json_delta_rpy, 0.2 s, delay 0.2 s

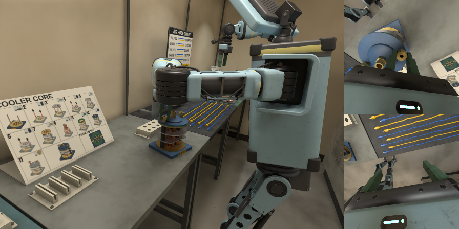R 339 -369 405, 0 0 -100, 0 -100 0, 110. L 429 195 184, 0 0 -100, 77 64 0, 25. Base. Camera 26 965 493, 41 -86 -32, -89 -45 9

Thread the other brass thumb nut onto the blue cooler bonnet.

{"left": {"position": {"x": 0.4, "y": 0.5, "z": -1.5}, "rotation": {"roll": 0.0, "pitch": 0.0, "yaw": 23.0}, "grip": 0.37}}
